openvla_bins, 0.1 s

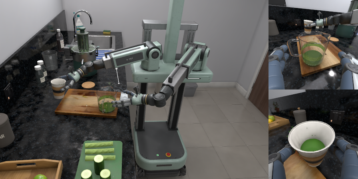R -479 -19 1278, -69 56 -45, -71 -40 58, 71, tips 0 -46 146, 12 43 147, -12 41 146. L -83 48 1185, -91 -4 42, 39 -47 79, 126, tips 0 74 146, 12 -72 147, -12 -72 147. Camera 797, 5 -85 -52

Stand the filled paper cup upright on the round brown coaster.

122 124 134 127 140 136 137 128 128 128 128 128 128 128 128 128 128 128 128 128 128 128 255 128 128 128 128 128 128 128 128 128
